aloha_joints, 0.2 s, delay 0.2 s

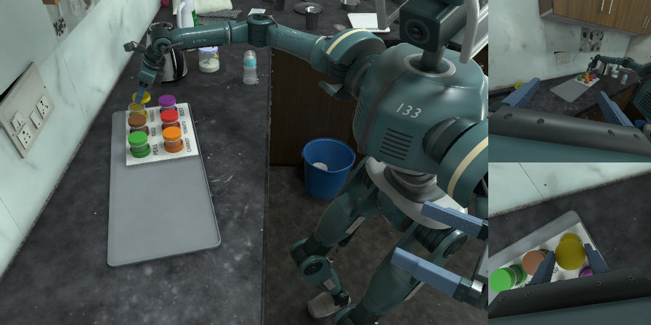R joints 84 73 -84 65 -102 65 22, 536 -629 967, 40 -22 -89, -48 -88 0, 56. L joints 19 48 42 118 -57 86 -30, 346 316 1240, 47 -88 -7, -88 -45 -16, 110. Torso joints 386. Base. Camera 682 512 1652, -30 -68 -67, -91 42 -1
[0.335, 0.845, 0.733, 2.059, -0.994, 1.499, -0.521, 1.00, 1.470, 1.278, -1.459, 1.134, -1.779, 1.128, 0.391, 0.51, 0.386, 0.000, 0.000, 0.000]

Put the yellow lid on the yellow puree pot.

[0.335, 0.845, 0.732, 2.059, -0.995, 1.498, -0.522, 1.00, 1.458, 1.219, -1.456, 1.030, -1.766, 1.106, 0.344, 0.49, 0.386, 0.000, 0.000, 0.000]
